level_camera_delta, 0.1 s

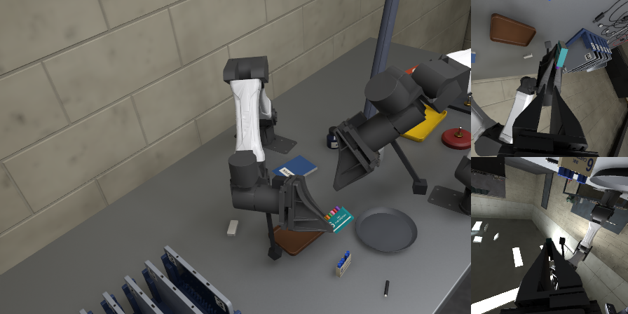R 95 653 571, 94 -3 -34, 32 40 86, 9. L 125 575 609, -81 58 -2, -30 -44 -85, 16. Camera 792, -8 62 78, 99 14 0

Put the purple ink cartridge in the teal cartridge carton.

R510500502507503499498 L519461506496497511499
